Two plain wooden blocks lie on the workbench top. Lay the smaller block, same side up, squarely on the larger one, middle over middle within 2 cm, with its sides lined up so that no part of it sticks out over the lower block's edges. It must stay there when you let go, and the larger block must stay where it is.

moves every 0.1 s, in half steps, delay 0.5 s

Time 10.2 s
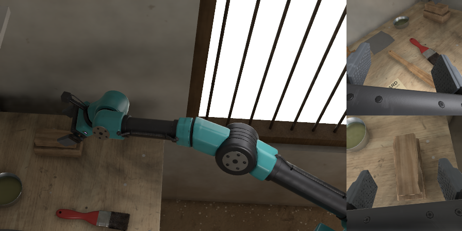C556 R431834462421562501502500600094 L487812359421519558560541568094

hold
hold
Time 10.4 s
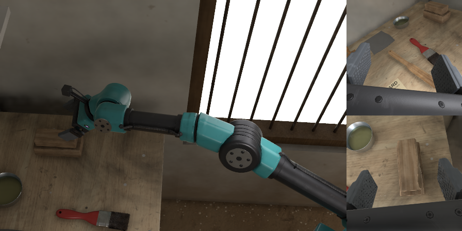C556 R432826461421561500501500600094 L487812359421519558560541568094

hold
hold
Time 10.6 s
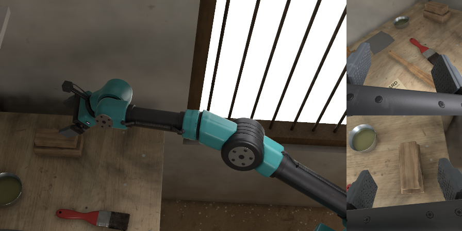C556 R432824461421562500500500600094 L487812359421519558560541568094

hold
hold
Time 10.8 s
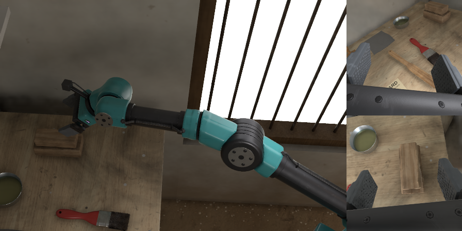C556 R432824461421562500500500600094 L487812359421519558560541568094

hold
hold
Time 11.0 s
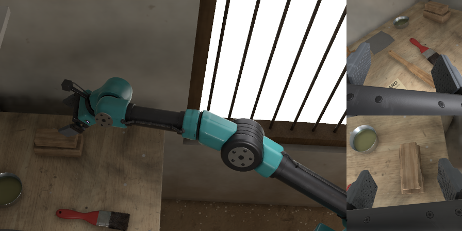C556 R432824461421562500500500600094 L487812359421519558560541568094

hold
hold
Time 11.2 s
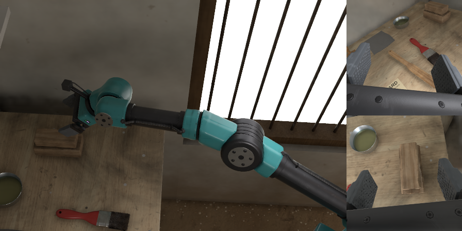C556 R432824461421562500500500600094 L487812359421519558560541568094

hold
hold
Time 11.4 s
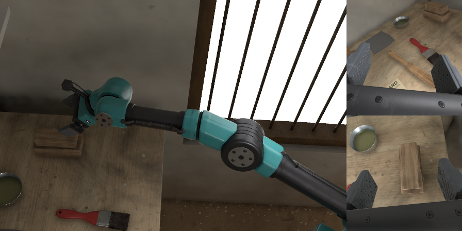C556 R432824461421562500500500600094 L487812359421519558560541568094

hold
hold
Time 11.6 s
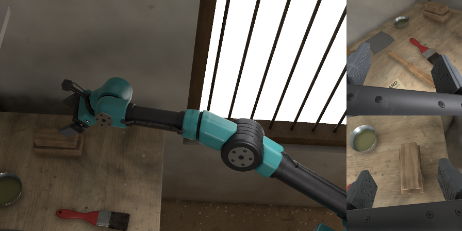C556 R432824461421562500500500600094 L487812359421519558560541568094

done
